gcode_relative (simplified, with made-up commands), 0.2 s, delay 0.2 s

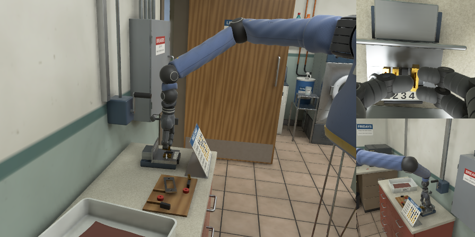R 700 -578 83, 3 -7 -100, -14 -99 7, 4, tips 0 -14 159, 15 12 160, -15 12 160. Camera 676 746 650, -2 -95 -30, -100 1 3

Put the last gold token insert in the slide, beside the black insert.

G91 G1 X0.2 Y0.3 Z0.0 A0.0 B0.0 C0.0 S0.0
